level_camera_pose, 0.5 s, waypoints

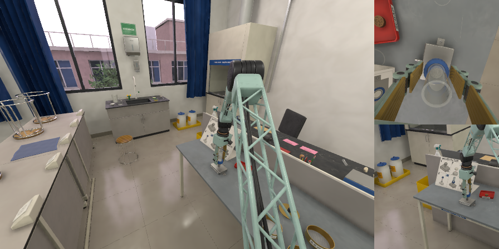R 266 730 899, 0 100 0, -85 0 -53, 70. Camera 829, 0 41 91, 100 0 0
R567683475500600500415500447070

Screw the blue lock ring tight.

R567683475500600500481500402070
